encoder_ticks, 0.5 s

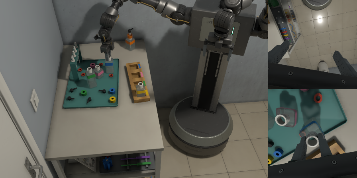R joints -5 112 -18 99 -64 18 9, 331 -661 127, 0 0 -100, -100 -2 0, 28. L joints 158 -5 -137 94 -27 63 -162, 457 23 399, 0 0 -100, 0 100 0, 110. Torso joints 744. Base. Camera 1636 48 1289, -65 -27 -71, -35 94 -4
1993,3317,1846,3174,1318,2248,2155,28,3840,1991,495,3119,1739,2769,203,110,744,0,0,2048

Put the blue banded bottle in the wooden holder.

2159,3370,1795,3401,1280,2241,2282,24,3840,1990,495,3119,1739,2770,203,110,744,0,0,2048
